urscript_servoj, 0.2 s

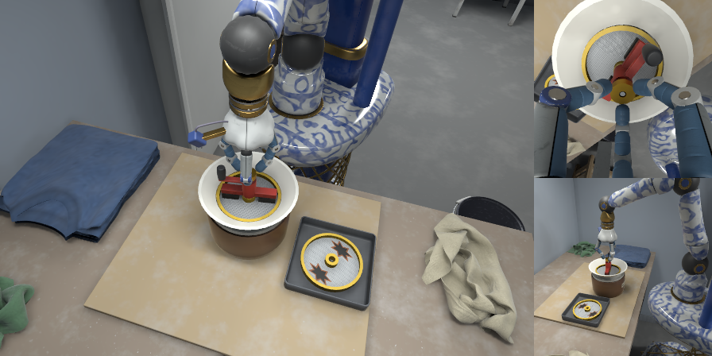R joints -36 12 -19 104 4 65 161, 446 136 1010, 0 0 -100, -82 -57 0, 28, tips 0 -22 146, 19 11 145, -20 11 146. Torso joints 484. Base. Camera 789 416 1507, -53 -37 -76, -60 80 4
servoj([-0.6351, 0.2061, -0.3372, 1.8198, 0.0720, 1.1286, 2.8146])
rq_move(204)
set_thumb([0.000, -0.022, 0.146])
set_index([0.019, 0.011, 0.145])
set_middle([-0.020, 0.011, 0.146])
set_torso([0.484])
set_base([0.000, 0.000, 0.0000])

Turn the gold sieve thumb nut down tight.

servoj([-0.5874, 0.2031, -0.2839, 1.8206, 0.0593, 1.1260, 2.4018])
rq_move(200)
set_thumb([0.000, -0.024, 0.146])
set_index([0.020, 0.012, 0.146])
set_middle([-0.021, 0.012, 0.146])
